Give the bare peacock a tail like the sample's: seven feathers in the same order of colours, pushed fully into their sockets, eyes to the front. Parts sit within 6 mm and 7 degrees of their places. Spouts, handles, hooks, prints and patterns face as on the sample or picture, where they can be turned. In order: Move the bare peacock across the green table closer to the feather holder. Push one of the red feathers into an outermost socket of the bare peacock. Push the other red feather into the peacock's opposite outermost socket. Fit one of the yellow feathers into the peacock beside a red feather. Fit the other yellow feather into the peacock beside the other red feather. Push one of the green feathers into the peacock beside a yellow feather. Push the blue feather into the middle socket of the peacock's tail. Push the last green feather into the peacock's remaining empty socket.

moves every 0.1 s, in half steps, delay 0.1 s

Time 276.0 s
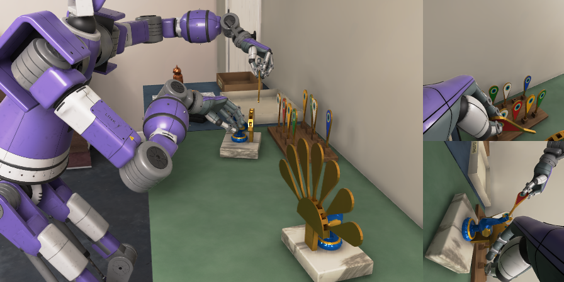C522 R522620568571567478547478586004t515537624i521556625m504557626r488557622e463611486 L542594627496578437401504512000t515463625i523449626m506446625r490457556e446557664

R520548494e494506489 L482554496488502503500
R510524498 L490528498
hold
hold
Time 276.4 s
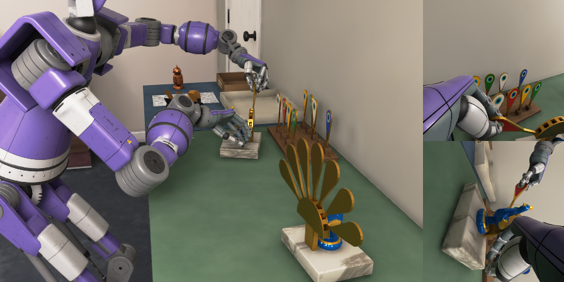C522 R524627567571567478547478586004t515537624i521556625m504556626r488557622e462612485 L540601626494574433401504512000t515463625i523449626m506446625r490457556e445558664

hold
L502502496496494514500i500502499m500503499
R500500500m500500499 L503504493491488525500
R500506500 L502506490494492519500
R502510501 L500504491499496508500
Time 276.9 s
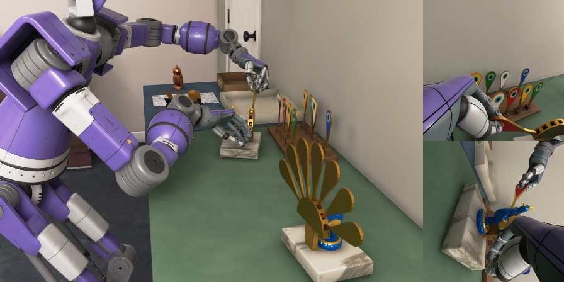C522 R524627567571567478547478586004t515537624i521556625m504556625r488557622e462612485 L540602625490571430400494507000t515463625i524449626m506446625r490457556e447559664

R500512500 L498504490
R500508500m500500501 L499504488500500500500
hold
L500502496
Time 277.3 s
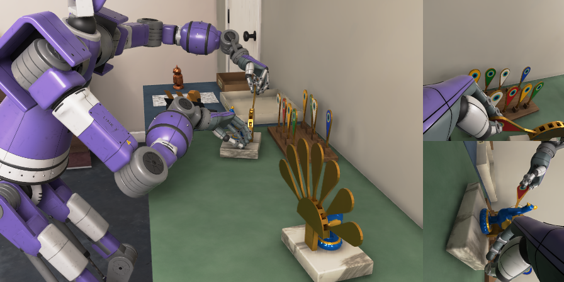C522 R525629567571567478547478586004t515537624i521556625m504556625r488557622e461613485 L540603623489571430401492507000t515463625i524449626m506446625r490457556e447559663

hold
Lt504487495i499502498m500504498
R500502500 Lt504484494i499503498m500505498
R500514500 L499502497501498503500t505476490i498507496m499509496r500500501
R500524500 L499504493t505474489i498508496m499509495
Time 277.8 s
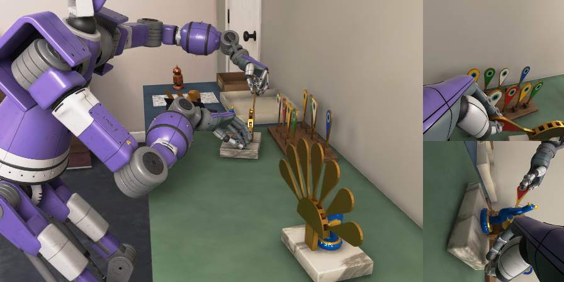C522 R525629567571567478547478586004t515537624i521556625m504556626r488557622e461613485 L540603623489571430401492507000t515462624i523449626m506446625r490457556e447559664

R500520500 L498506486501498503500t506473488i498509495m499511495
L496510479r500500499
Ri501501501r500501500 L497510481t506474489m500510496
Li496512495
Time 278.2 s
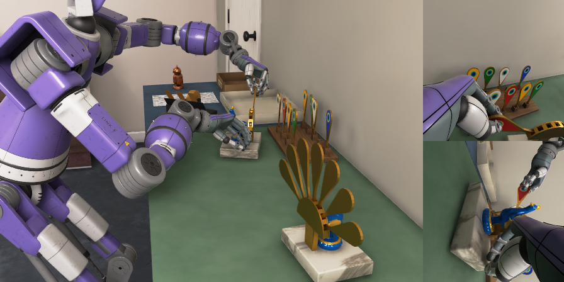C522 R525630568572566479546476585004t515537624i520555625m504556626r488556622e460614485 L539604621490571431401491505000t516461624i525447626m505447625r490457556e447559664

hold
Ri501502501 L501504494
Rr500502500
L500508489497504492500t504477490
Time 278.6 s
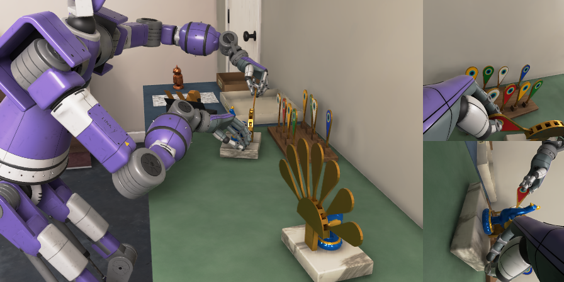C522 R525630568572566479546476585003t515537624i520555625m504556626r488556621e460614485 L539604621490571431401491505000t516460624i523447626m506447625r490457555e447559664

Ri502503501 L498510486496508485500
L496512485494510480500
L496510485495510482500t504478491
Rr499502501 L498510486496506489500
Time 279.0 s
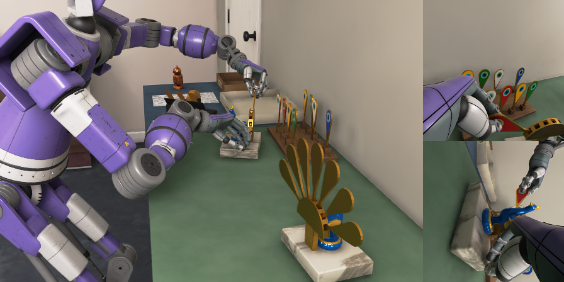C522 R525630568572566479546476585004t515537624i521556625m504556626r488557621e460614485 L538605619495570429401503511000t516460624i523447626m506447625r490457555e445559664

L498508486
Ri502503502 L499506487
R499514497
R499498497 L500504491
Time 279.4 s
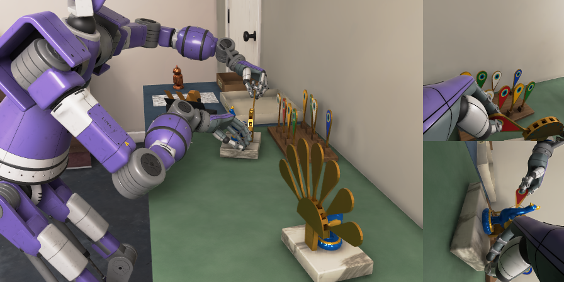C522 R524630568572566479546476585004t515537624i521555626m504556626r487557622e460614485 L538605619496570429401505511000t515461624i523447626m506447625r490457555e445559664

R502480496i502504501r500501501 L500504496t504478491m499508496
R503478499r500499500 L500504496500502500500
Ri499500499 L500502496
Ri499498499
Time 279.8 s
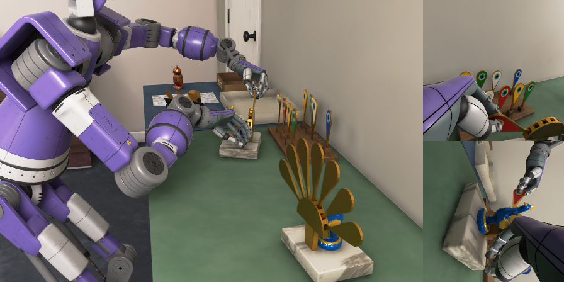C522 R524627567571567478547478586005t515537624i523559626m504555625r487557622e462613485 L539605619496570429401505512000t516460624i523447626m505447625r490457555e445560664

Ri499498499r501499500
Rm499502500 Lt502484494i498510496m500506497
Ri499499500 L500502496t501494498i500503499m500502499
L498504495t500501500i500499500m500499500
Rm499503501 L499502497t500501500i500499500m500499500
Rm500504501 L500500500t500502500i499498500m500498500
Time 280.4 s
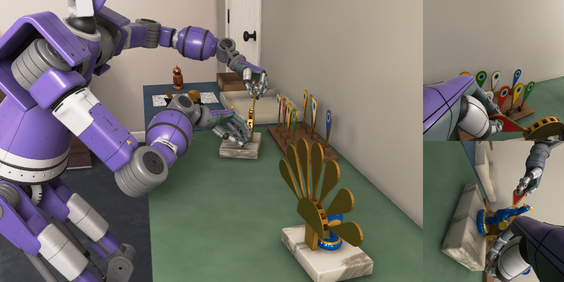C522 R524627567571567478547478586003t515537624i521556626m504554624r488557622e462613485 L538605619495570429401506512001t515462624i523445626m505446625r490457555e445560664

L501488512t500502500i499498500m500498500
L505474524t500505500i499493500m500494500r500501502
L510456537503498499500t500510500i500489500m500490500r500501505
Rm500503502 L516444533507494499500t500508500i501491499m501491500r500503506
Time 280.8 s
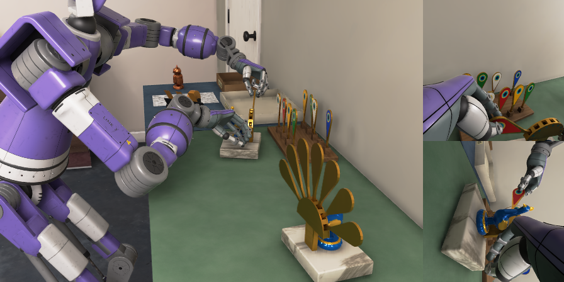C522 R524627567571567478547478586004t515537624i521556626m504557625r488557622e462613485 L539602622495570429401505512009t515466624i522441626m505442625r490458556e445559664

L529440498517486501500t500504500i501495499r500502506
L549446454526480501500r500501505
Rm500501500 L564470421530478500500r500500504
Rm499500500 L570496411529478500500e572498471
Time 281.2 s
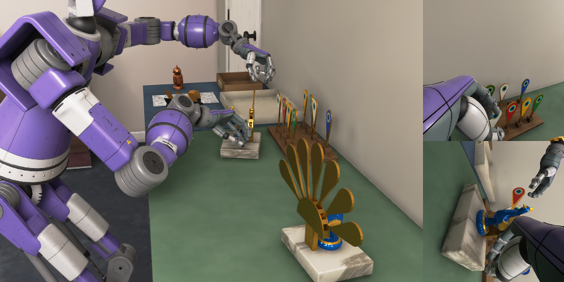C522 R524627567571567478547478586005t515537624i521556626m504559626r488557622e462613485 L547591619502579439400504502022t515472624i523434625m506435625r490460564e450557663

Rm499499499 L566516416527478499500r500500502
L555522430524480500500
Rm500498499 L533532456517486501500
L514536478509492500500
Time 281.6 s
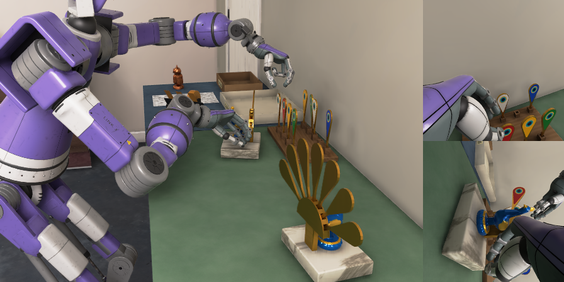C522 R524627567571567478547478586005t515537624i521556626m503558625r488557622e462613485 L559594604509589454401504489022t515471624i523434625m506434625r490460566e463558656

L502526496
L498512499
R500500500
hold
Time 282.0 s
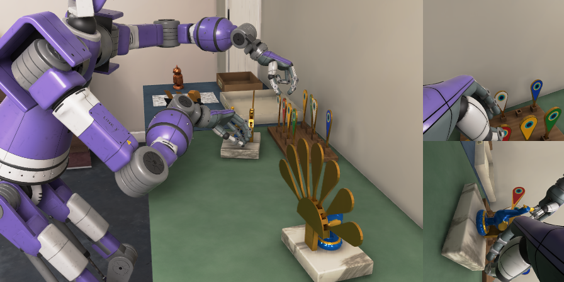C522 R524627567571567478547478586004t515537624i521556626m503557625r488557622e462613485 L560598603510590457401505487022t515471624i523434625m506434625r490460566e464559655

L500502500t500497500i500503500m500503500
L501510498t500495500i500505500m500505500
L500522496502500501500m500505500
L501532492t500496500i500505500m500505500
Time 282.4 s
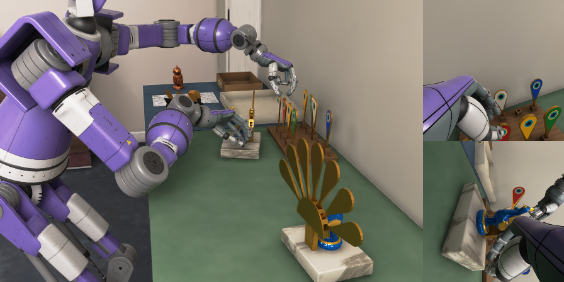C522 R524627567571567478547478586004t515537624i521556626m503557625r488557622e462613485 L560600602510590457401505487014t515468624i523438625m506439625r490460566e464559655

L501536492t500496500i500505500m500505500
L502532495t500496500i500505500m500505500
L502524496t500496500i500505500m500505500
L500516496t500496500i500505500m500505500
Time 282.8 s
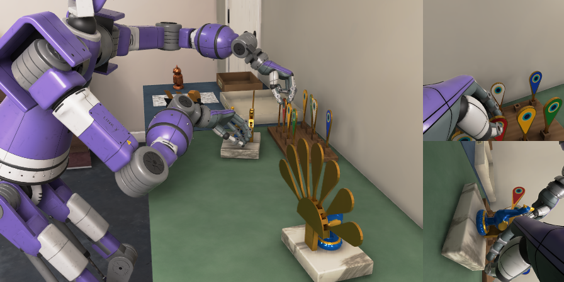C522 R524627567571567478547478586004t515537624i521556626m503557625r488557622e462613485 L560607601510590457401505487004t515463624i523444626m506444626r490460566e465561654

Lt500496500i500505500m500505500
Lt500498499i500501499m500501499
Lt500493497i499502498m500502498r500500498
L502498501t501488496i499504498m500504497r500500497
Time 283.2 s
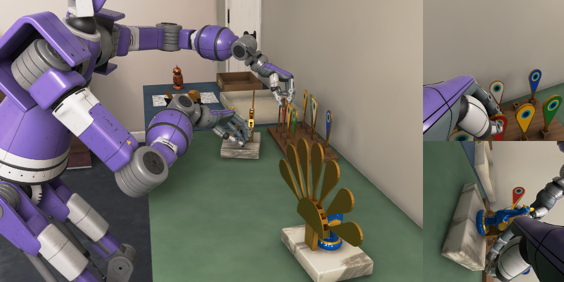C522 R524627567571567478547478586004t515537624i521556626m503557625r488557622e462613485 L560607601510590457401505487001t516462624i524446625m506446625r490460566e465562654

L502480501t501489496i499505498
L500458500r500500497
L497440497501500503500i499506498m499505498r500500497
L497432492506502511500
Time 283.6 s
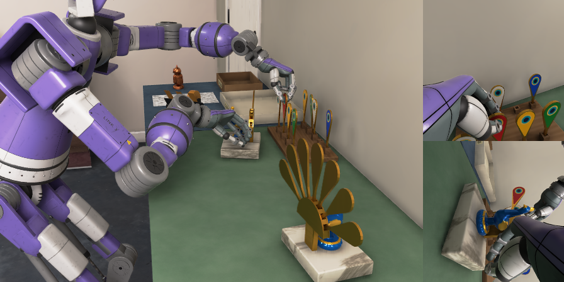C522 R524627567571567478547478586004t515537624i521556626m503557625r488557622e462613485 L560600600509590458401504487000t516461624i524446625m507446625r490460562e465560654

L497416481516506529500r500500497e548456467
R500496500 L493406466528512545500
R493482501 L483408444538520556500r500499497
R487464501 L472432426545524557500
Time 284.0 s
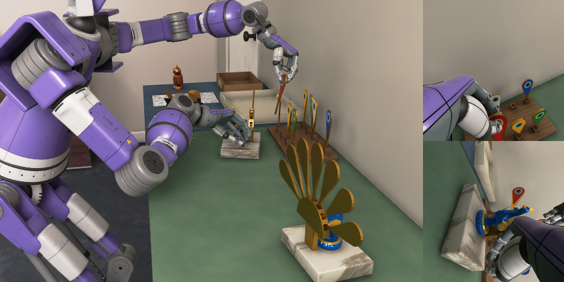C522 R524625568571567478547478586004t515537624i521556626m504556625r488557622e462612486 L557583595481595474403479493000t516461624i524446625m506446625r490460559e479549643

R484446486e516484489 L455468404548528550500
R489440465 L444502385551532538500m500505497r500499498
R503454429498498499500 L437524376552534521500e549472395
R512474409492496499500 L435528375550534505500
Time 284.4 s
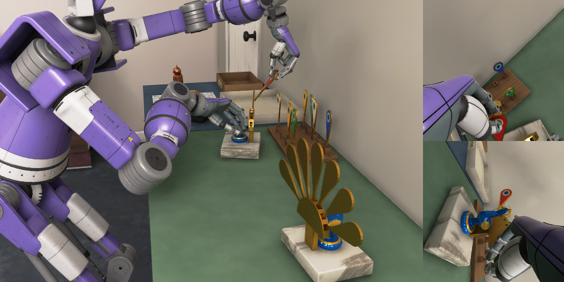C522 R522615561572566479546478586004t515537624i521556626m504556625r488557622e464609479 L546581575455588513411454501000t516461624i524446625m506447625r490458556e493541620

R490482430471486491500 L434528379547534488500r500499499
R460486471454478486500e509482471 L429530379544534476500e518474410
R453508523461498489500e518500543 L429528383538530460500e510460408
R468532558480524496500e514520602 L430532392533526451500e501450400
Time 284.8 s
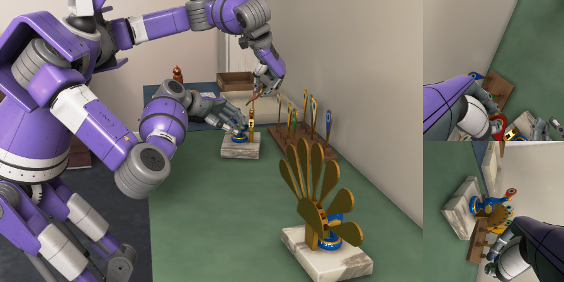C522 R517613553578555470538496592004t515537624i521556626m504556625r488557622e466606473 L533586551476584550406468509000t516461624i524446625m506447625r490457555e497535601

R500552574494528499500 L446550430524522445500e499470419
R527560571500516500500 L465566469517518446500e502500442
R536554553 L485566500510510463500e506520476
R526540536 L496552509504504480500e506522487
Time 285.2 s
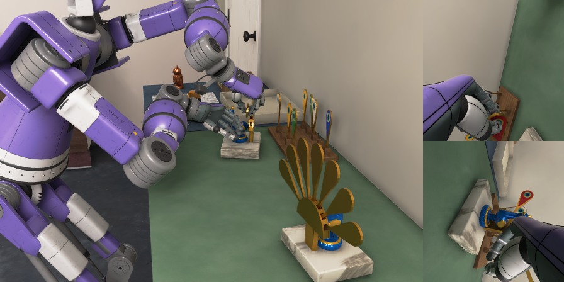C522 R520623566573554459550498587004t515537624i521556626m504556625r488557622e466609492 L526598543512577562402500519000t516461624i524446625m506447625r490457555e497533588

R512522518 L502526510501502492500
L500510504
hold
L500500500
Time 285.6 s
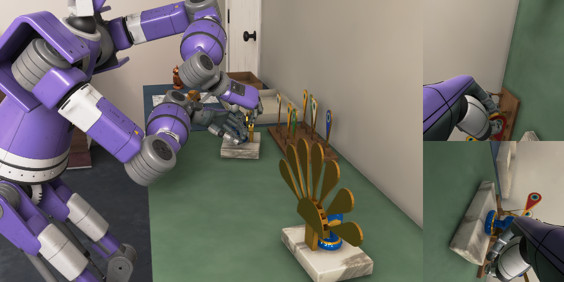C522 R521626568574554459550498587004t515537624i521556626m504556625r488557622e466609493 L526601544516576562402504520000t516461624i524446625m506447625r490457555e497535588

hold
L507502503498498499500
L510506507498496499500
R503506499500496500500 L509506510
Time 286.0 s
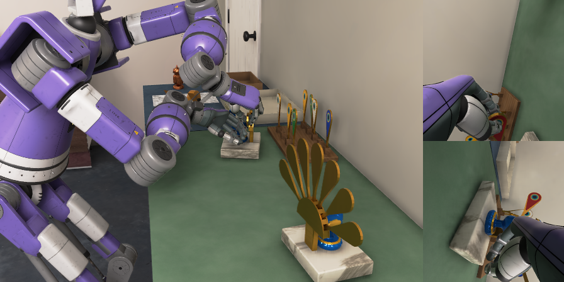C522 R521626568574554459550498587004t515537624i521556626m504556625r488557622e466609493 L527602545515577562402504519000t516461624i524446625m506447625r490457555e498535589

R503512497500492500500 L504506511
R503512497 L501504512
R501510498 L501506512
hold
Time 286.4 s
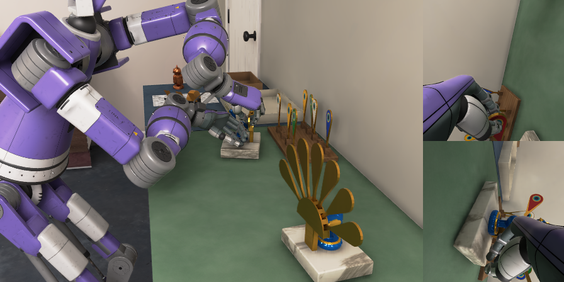C522 R522628568575554462546498589004t515537624i521556626m504556625r488557622e465610491 L528603547515577562402504518000t516461624i524446625m506447625r490457555e498536591

L500502504
hold
hold
R500512500 L502502505t501487496i498507498m499506498
R500524500500498500500 L503504512t502481493i498510496m499509496r500500501
